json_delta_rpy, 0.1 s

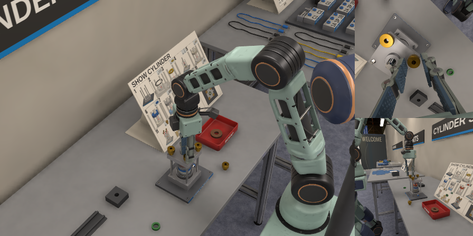R 428 -35 186, 0 -1 -100, -78 62 0, 31. Camera -104 858 1289, 40 -62 -67, -85 -53 -1

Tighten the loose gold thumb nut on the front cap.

{"arm": {"position": {"x": -0.3, "y": 0.2, "z": 0.1}, "rotation": {"roll": 0.1, "pitch": 0.0, "yaw": 11.5}}}
